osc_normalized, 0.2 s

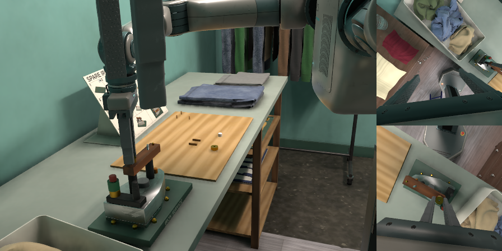R 578 68 182, 0 0 -100, -10 100 0, 24. L 443 480 470, 0 0 -100, 50 -86 0, 128. Base. Camera 337 871 565, 11 -93 -35, -99 -10 -4

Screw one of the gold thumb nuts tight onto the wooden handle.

[0.000, 0.000, 0.000, -0.002, 0.001, -0.665, 0.69, 0.000, 0.000, 0.000, 0.000, 0.000, 0.000, -1.00, 0.000, 0.000, 0.000]
